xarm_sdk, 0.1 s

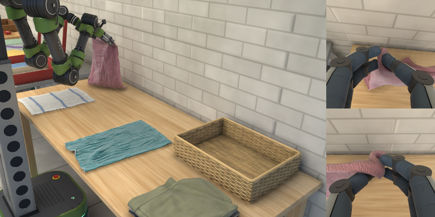R 555 28 341, 74 0 -67, 6 -100 6, 0, tips 0 -7 146, 12 7 147, -12 8 148. L 559 250 346, 74 1 -67, 1 -100 0, 0, tips 0 10 146, 12 -8 148, -12 -7 147. Base. Camera -417 -1708 777, 57 71 -41, 78 -62 2
right.set_servo_cartesian([555.2, 28.2, 341.1, 174.7, -47.7, 7.5])
right.set_gripper_position(0)
right.move_thumb(0.0, -6.6, 145.6)
right.move_index(11.5, 7.0, 146.8)
right.move_middle(-11.5, 7.9, 147.7)
left.set_servo_cartesian([558.7, 250.0, 346.0, -179.7, -47.9, 0.3])
left.set_gripper_position(3)
left.move_thumb(0.0, 9.8, 146.4)
left.move_index(11.5, -8.1, 148.0)
left.move_middle(-11.5, -7.5, 147.3)
base.move(0.0, 0.0, 0.0)

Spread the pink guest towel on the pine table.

right.set_servo_cartesian([560.6, 15.3, 376.5, 176.4, -55.1, 4.7])
right.set_gripper_position(4)
right.move_thumb(0.0, 21.6, 127.8)
right.move_index(11.5, -15.3, 135.3)
right.move_middle(-11.5, -16.2, 135.0)
left.set_servo_cartesian([560.6, 241.1, 379.2, -180.4, -54.8, -0.2])
left.set_gripper_position(0)
left.move_thumb(0.0, -20.9, 127.8)
left.move_index(11.5, 16.8, 134.4)
left.move_middle(-11.5, 15.9, 134.8)
